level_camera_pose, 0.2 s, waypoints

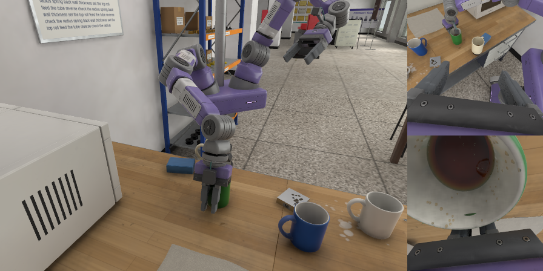R 14 478 522, -11 94 -32, 94 0 -33, 18. L 335 138 905, -69 63 -36, -40 8 91, 94. Camera 522, 0 44 90, 100 0 0
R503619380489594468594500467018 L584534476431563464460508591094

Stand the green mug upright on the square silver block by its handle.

R499619383481594472583500445000
